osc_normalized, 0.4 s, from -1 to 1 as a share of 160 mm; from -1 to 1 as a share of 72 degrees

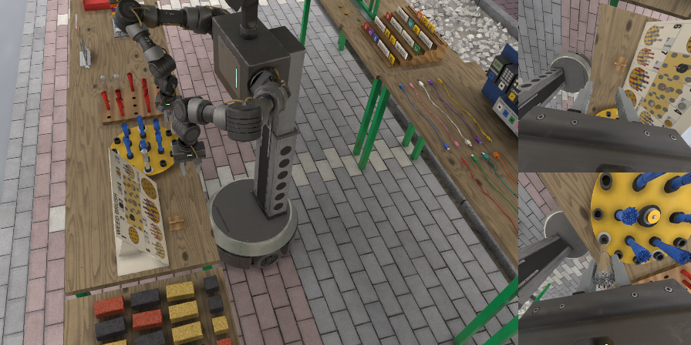R 366 -108 995, -1 -1 -100, 91 -42 0, 26. L 420 322 1123, 0 0 -100, 98 -19 0, 42. Base. Camera 703 1362 2343, -31 -58 -75, -90 43 4

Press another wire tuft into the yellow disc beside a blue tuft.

[0.002, 0.028, -0.162, 0.000, 0.000, 0.000, 0.76, 0.000, 0.000, 0.000, 0.000, 0.000, 0.000, 0.24, 0.000, 0.000, 0.000]
